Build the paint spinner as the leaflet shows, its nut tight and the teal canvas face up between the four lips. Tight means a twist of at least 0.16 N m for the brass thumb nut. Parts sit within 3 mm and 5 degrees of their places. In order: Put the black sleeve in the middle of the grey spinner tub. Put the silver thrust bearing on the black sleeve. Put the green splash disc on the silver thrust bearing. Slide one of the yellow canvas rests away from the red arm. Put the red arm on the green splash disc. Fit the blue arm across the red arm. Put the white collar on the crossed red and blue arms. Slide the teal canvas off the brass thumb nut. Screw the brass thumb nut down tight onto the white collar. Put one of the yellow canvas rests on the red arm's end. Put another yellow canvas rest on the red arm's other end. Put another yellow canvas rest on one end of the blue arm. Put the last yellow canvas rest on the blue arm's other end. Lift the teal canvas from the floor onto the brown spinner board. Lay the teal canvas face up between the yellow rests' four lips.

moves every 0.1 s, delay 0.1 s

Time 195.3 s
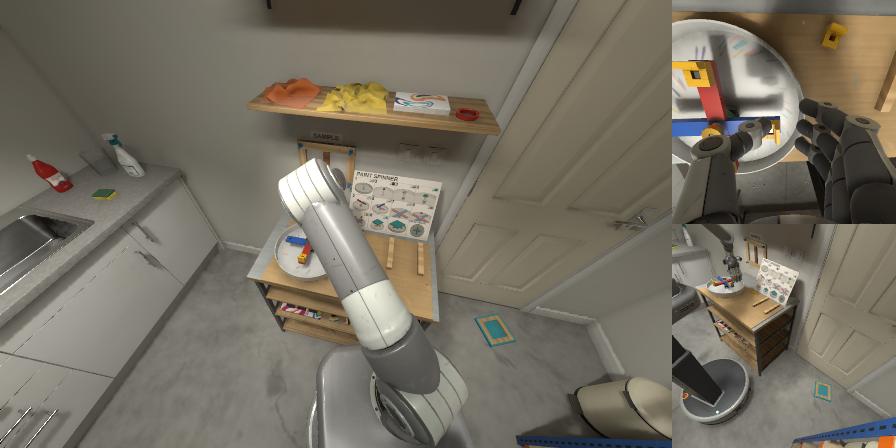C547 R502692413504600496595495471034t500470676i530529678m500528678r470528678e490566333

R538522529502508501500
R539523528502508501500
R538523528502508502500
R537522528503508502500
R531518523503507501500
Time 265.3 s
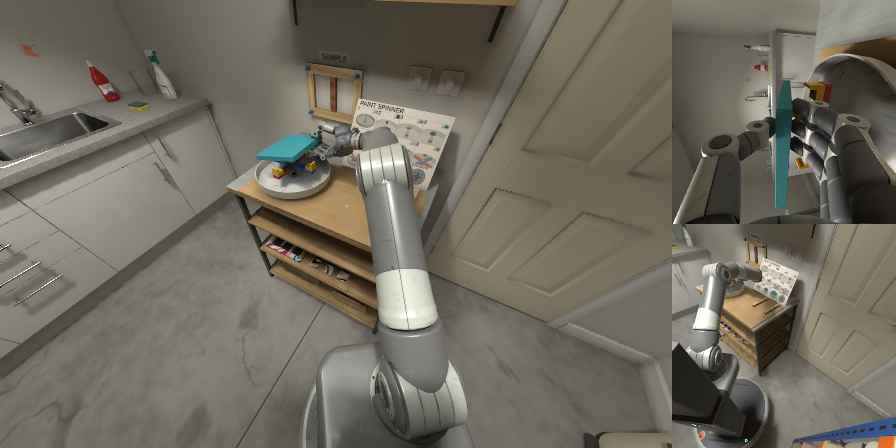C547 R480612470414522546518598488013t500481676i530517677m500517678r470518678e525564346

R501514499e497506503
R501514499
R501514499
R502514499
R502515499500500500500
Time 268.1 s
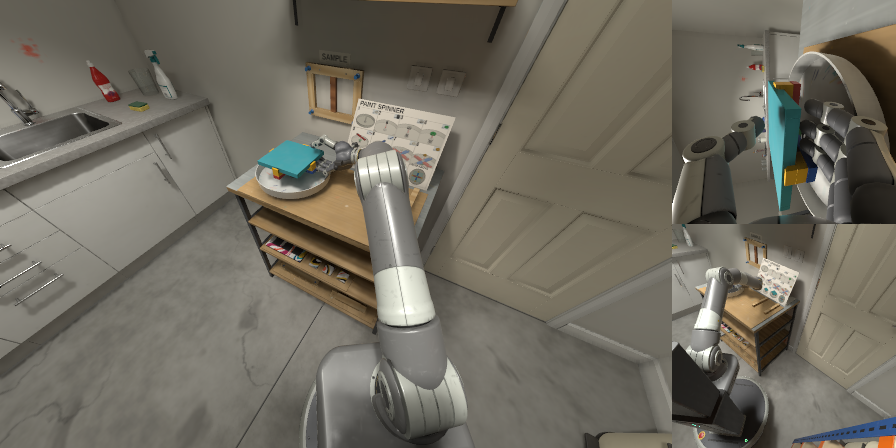C547 R480627470414522546519598489048t500461676i530535678m500532678r470536678e524570349

Ri500502500
Rm500510500
Rm500510500r500499500
hold
hold
R506506498
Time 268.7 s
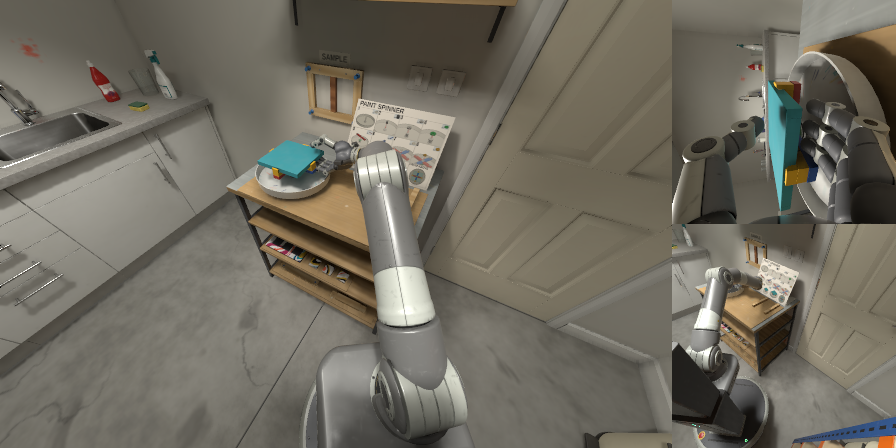C547 R480626470414523546520597489052t500461676i530537678m500536678r470537678e524570349

R511505495m500509500
R517502492i500500499
R522497489i500500499r500501500
R523487488499500498500i500499500
R521478489497500493500m500504500
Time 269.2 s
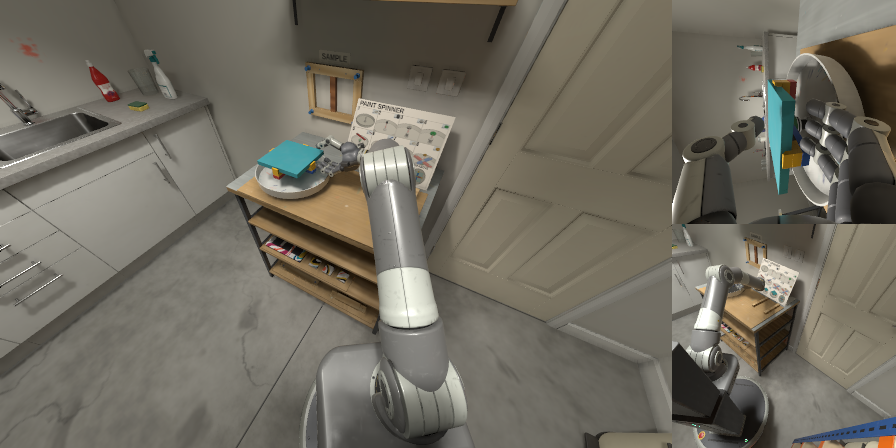C547 R488625465415523546520597488057t500461676i530537677m500542678r470536678e527566347

R518470490494499489500m500497500
R517466490492499487500m500493500
R517464490492500485500m500493500e492482484
R517463490492500485500
R516463491492500486500
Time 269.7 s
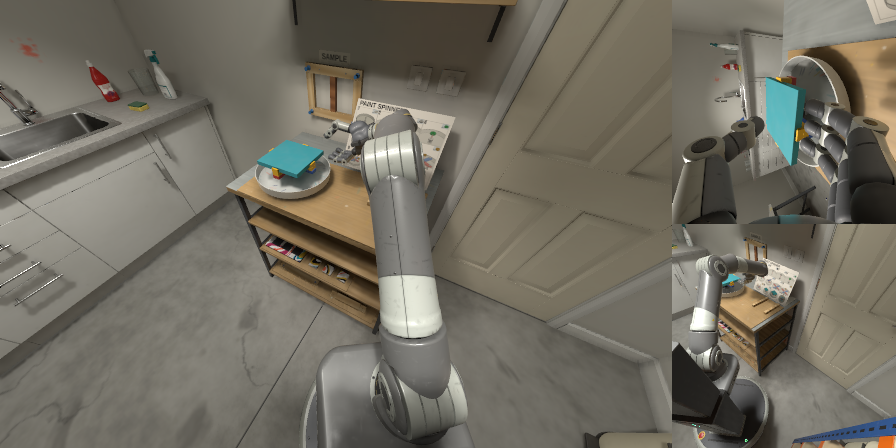C547 R498608460423547542541588477054t500461676i530536678m500538678r470536678e526555339

R518464491493500487500
R515468491494499489500
R512473493494499490500
R509482496496500493500
R506489497498500496500
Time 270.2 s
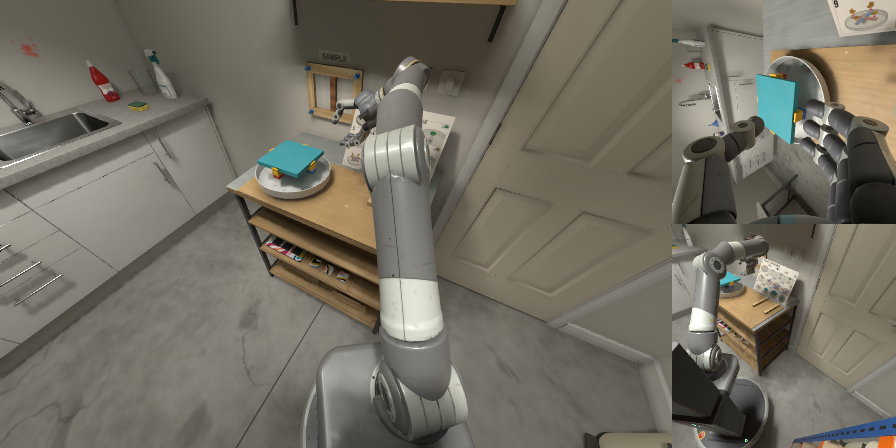C547 R507592455435568535559573467053t500461676i530536678m500537678r470536678e526551335

R503494498
hold
R499500500500499500500
hold
hold
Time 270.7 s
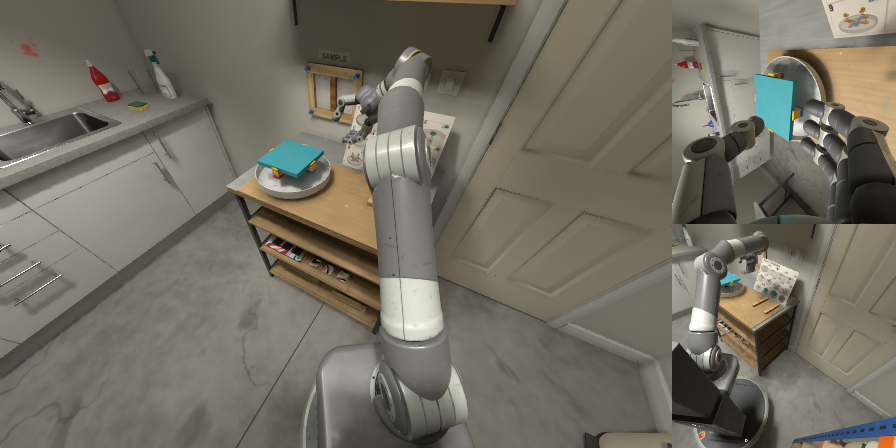C547 R508590454437570534561572466053t500461676i530536678m500537678r470536678e527552336

hold
hold
hold
hold
hold
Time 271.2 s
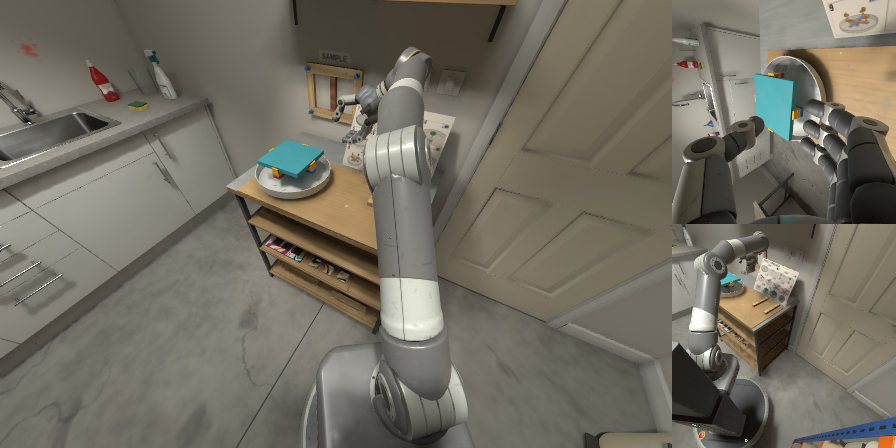C547 R508590454437570534561572466053t500461676i530536678m500537678r470536678e527552336

hold
hold
hold
hold
hold
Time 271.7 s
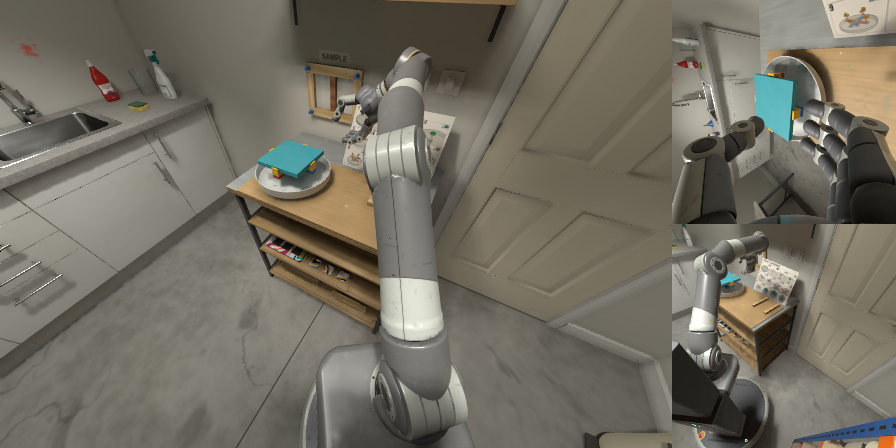C547 R508590454437570534561572466053t500461676i530536678m500537678r470536678e527552336

done
